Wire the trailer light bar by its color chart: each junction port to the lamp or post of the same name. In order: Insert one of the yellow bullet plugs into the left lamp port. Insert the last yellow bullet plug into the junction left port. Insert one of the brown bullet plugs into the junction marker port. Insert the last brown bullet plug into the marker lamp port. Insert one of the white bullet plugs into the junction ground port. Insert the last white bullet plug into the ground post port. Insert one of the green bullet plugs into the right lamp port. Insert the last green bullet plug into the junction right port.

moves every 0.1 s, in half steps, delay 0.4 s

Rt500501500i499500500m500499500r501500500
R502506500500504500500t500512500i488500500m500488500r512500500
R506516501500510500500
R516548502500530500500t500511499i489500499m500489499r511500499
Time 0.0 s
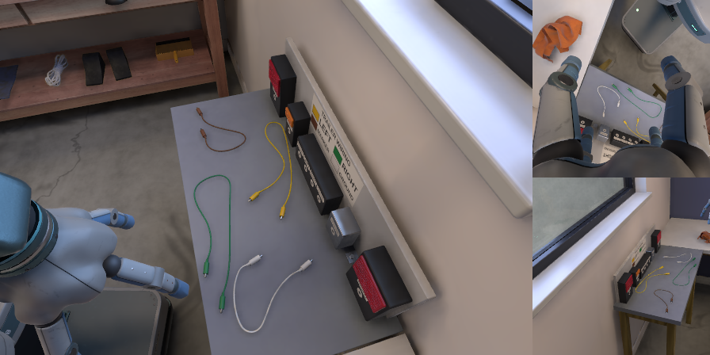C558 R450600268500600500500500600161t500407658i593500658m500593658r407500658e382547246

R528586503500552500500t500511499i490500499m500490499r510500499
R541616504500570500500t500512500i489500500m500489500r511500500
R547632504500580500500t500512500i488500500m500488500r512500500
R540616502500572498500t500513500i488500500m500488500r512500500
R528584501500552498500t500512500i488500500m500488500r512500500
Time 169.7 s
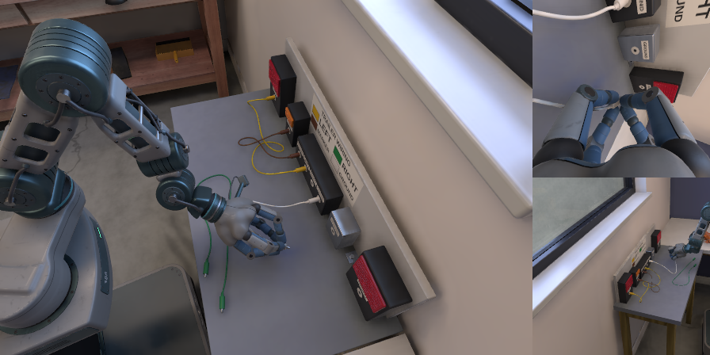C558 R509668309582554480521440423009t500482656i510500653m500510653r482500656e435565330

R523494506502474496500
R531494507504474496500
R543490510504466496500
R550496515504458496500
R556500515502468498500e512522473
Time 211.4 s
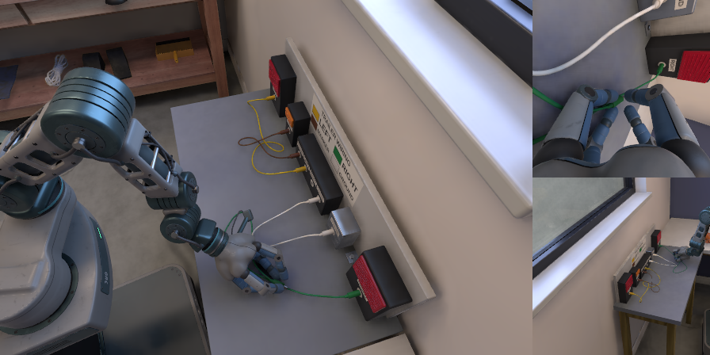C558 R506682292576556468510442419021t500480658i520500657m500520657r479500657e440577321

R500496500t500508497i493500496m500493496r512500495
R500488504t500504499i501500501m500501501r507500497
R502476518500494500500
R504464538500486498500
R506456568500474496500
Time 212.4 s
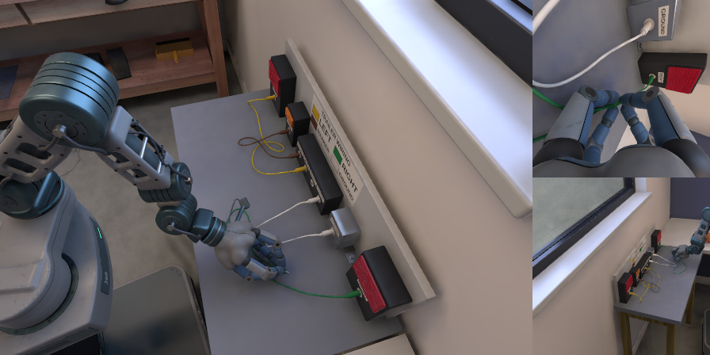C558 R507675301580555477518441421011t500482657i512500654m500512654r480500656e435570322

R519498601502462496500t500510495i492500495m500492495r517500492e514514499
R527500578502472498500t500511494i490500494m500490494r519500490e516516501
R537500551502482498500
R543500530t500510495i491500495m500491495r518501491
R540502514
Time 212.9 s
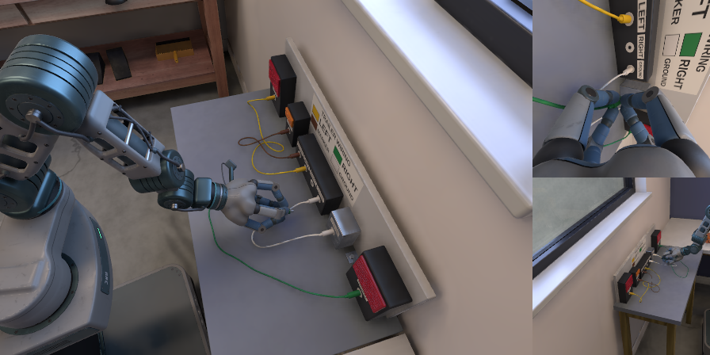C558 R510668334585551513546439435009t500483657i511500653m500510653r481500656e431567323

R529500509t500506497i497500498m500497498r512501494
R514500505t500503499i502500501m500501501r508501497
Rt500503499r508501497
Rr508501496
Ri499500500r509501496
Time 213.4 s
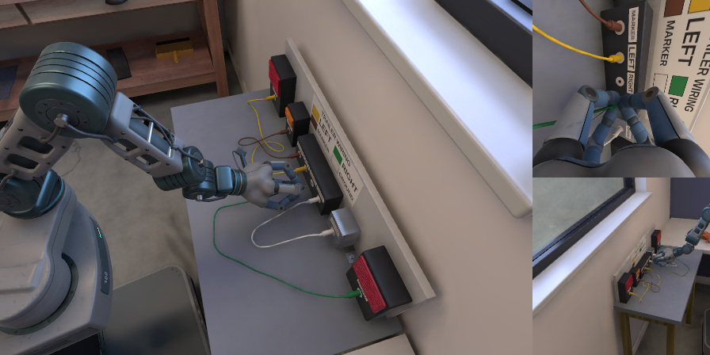C558 R520668347583550524554439442008t500483656i510500653m500510653r481500657e436570325

hold
hold
R501508508498498504500
R504518518497496510500m500499499r509501496
R506522522495494513500r509501496
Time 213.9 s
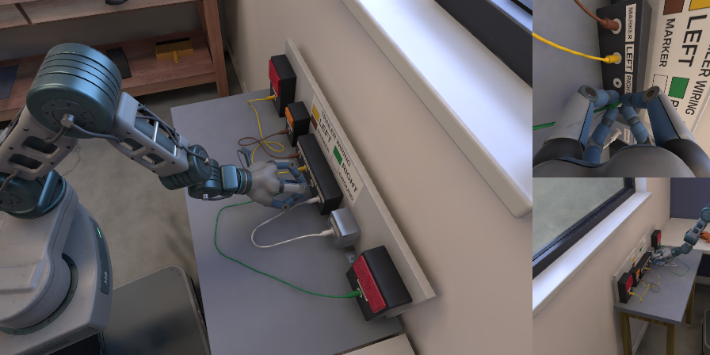C558 R522668348583550525554439442011t500482657i512500654m500512654r480500657e437571325

R506520522495494511500r509501496
R506514518499496508500r509501495
R507508509r509501495
R511504505r509501496
R510500503498500500500r509502496
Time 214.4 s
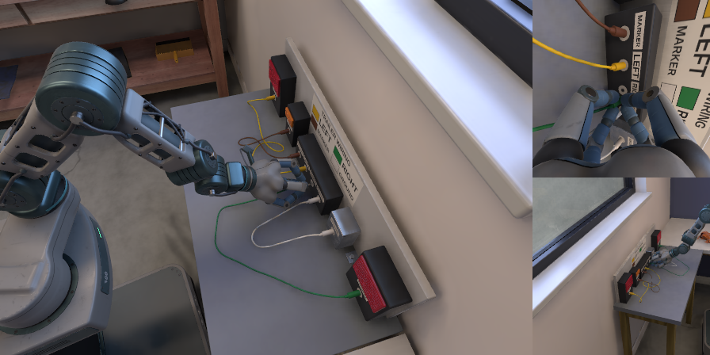C558 R522672352579556526560441445011t500482657i512500654m500512654r480500657e438571327

R506500501r509502496
R504498502r509502496
R506498501r509502496
R506500501i498500499m500498499r510502496
Rt500506498i496500498m500496498r512502495
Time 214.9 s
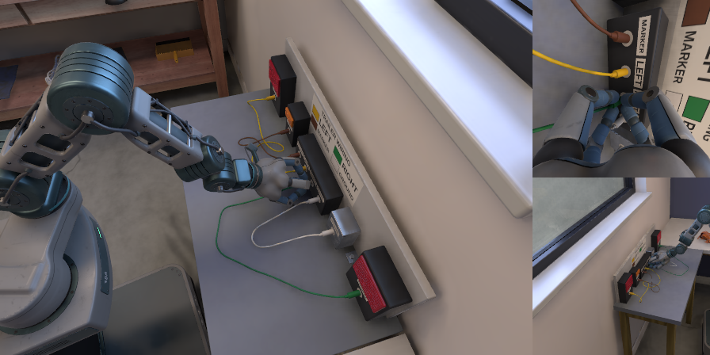C558 R525674354577559526562442447011t500482657i512500654m500512654r480500657e440573328

Rt500507497i494500497m500494497r514502494
Rt500509496i493500496m500493496r515502492
Rt500510495i492500495m500492495r517502491
Rt500513493i487500492m500487492r522502487
Rt500519489i479500485m500478485r531502480
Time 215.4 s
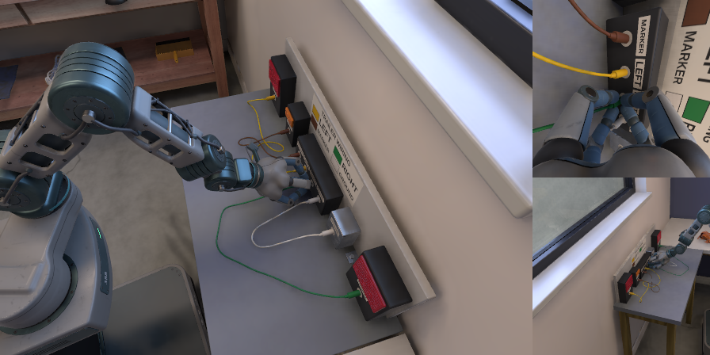C558 R525674354577559526562443447010t500482657i511500654m500511654r481500657e440573329

Rt500520488i478500484m500478484r532502478
Rr532502478
R506500501r532502479
R508500501r532502479
R510498503r532502479
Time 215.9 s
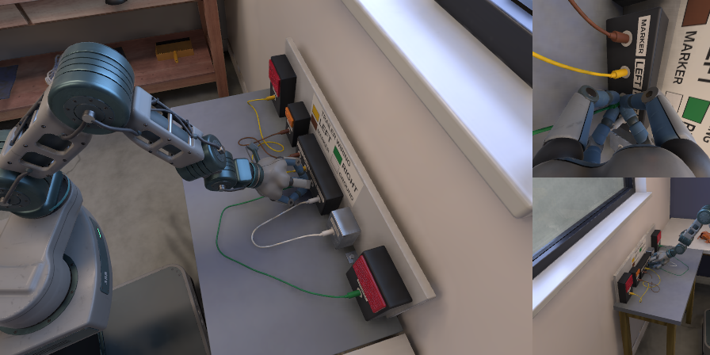C558 R525674354577559526562443447006t500484656i509500652m500509652r482500656e440573329

R512498503r532502479
R512498503r532502479
R512498503r532502479
R512498503r532502479
Rr532502479
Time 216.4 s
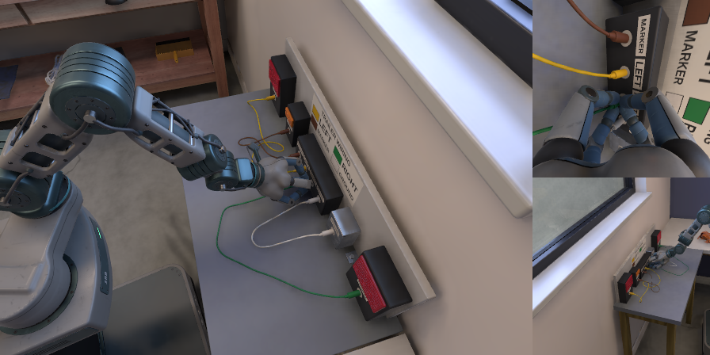C558 R526674354576559526562443447006t500484656i509500652m500509652r482500656e441573329

R504498500r532502479
Rr532502479
Rr532502479
Rt499519490r532502479
Rr532502479
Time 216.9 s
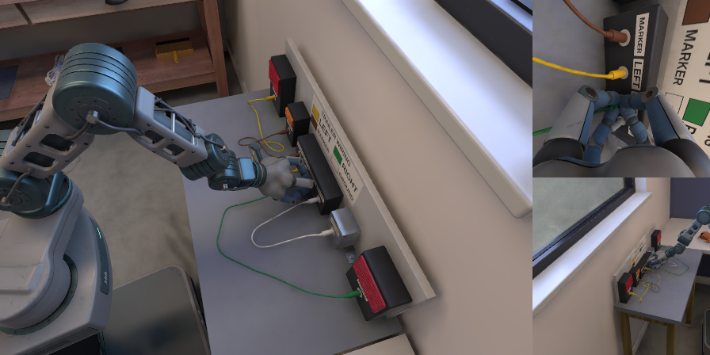C558 R527674355576559526562443447006t500484656i509500652m500509652r482500656e441573329

Rt500514493i483500489m500484489r525502485
R500498500t500505498i494500497m500494497r509501496
R498498500t500499500i501500500m500501500r499500500
R498498498t500497500i503500500m500503500r497500500
R496492498t500496499i504500499m500504499r496500499
R487462495t500484500i518500502m500518502r484500500
R477424492500500502500t500481500i520500504m500520504r481500500
R461396488497500508500t500488501i518500504m500518504r489500501
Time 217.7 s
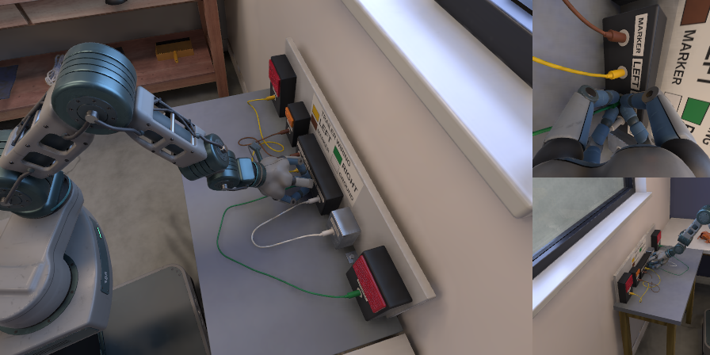C558 R527673355577558526562442447010t500482657i511500653m500511653r479500657e441573329

R446388485494500519500m500510502r498500500
R430412480489500535500t500501501i505500501m500506501r502500501
R424448477484500548500
R436478480484500546500i502500500
R452494484487500535500
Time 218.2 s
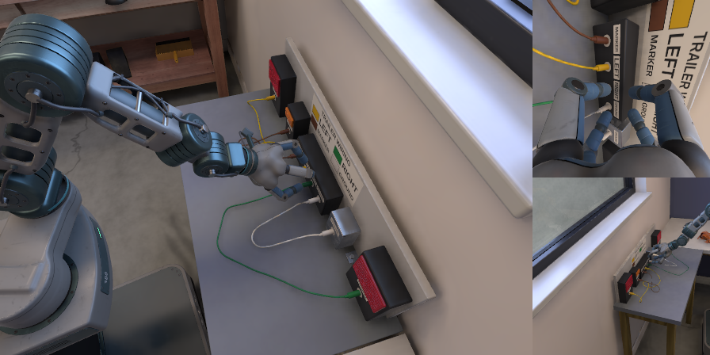C558 R520656352574562525564444447049t500463657i531500657m500531657r463500657e430562327

R473500492492500521500
R490502497
hold
R500500500500500502500
hold
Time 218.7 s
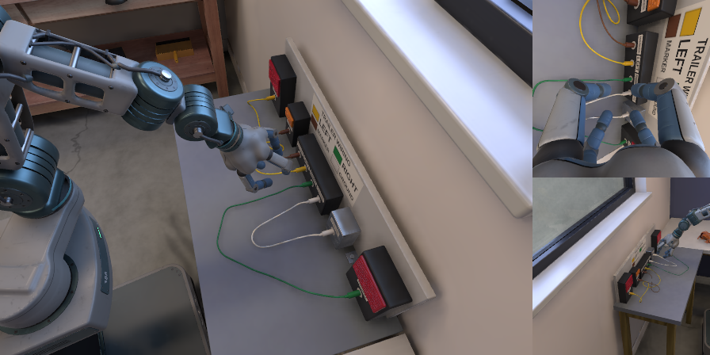C558 R503646347549585517580463453052t500464658i535500657m500535657r464500658e412551325

hold
hold
hold
hold
hold
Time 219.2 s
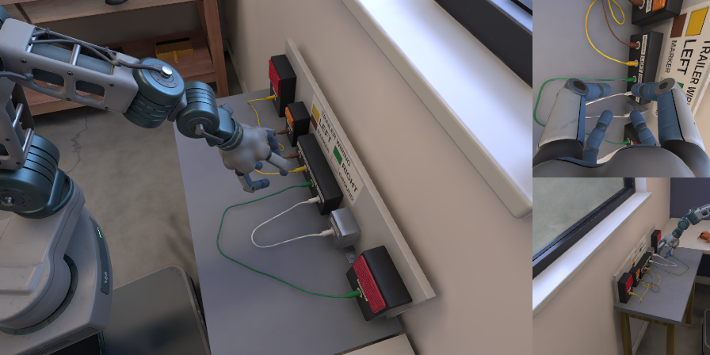C558 R502647347547587516581465453052t500464658i535500657m500535657r465500658e412551325

hold
hold
hold
hold
hold
